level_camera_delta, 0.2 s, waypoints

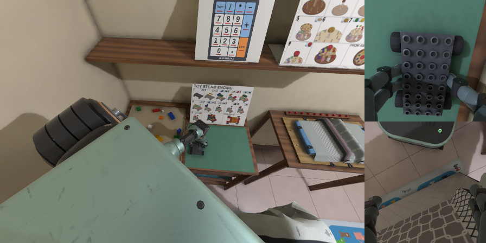R 275 998 -263, 0 100 0, 48 0 87, 126, tips 0 -75 146, 12 74 147, -12 74 147. L 102 862 387, 0 100 1, -100 0 7, 58, tips 0 37 145, 12 -38 146, -12 -38 146. Base. Head 44 56. Camera 1695, 0 83 56, 100 0 0

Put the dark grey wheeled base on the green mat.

R500500500t500500500i500500500 L500500499500500500499t500501500i500499500m500499500 B500500500 E499500
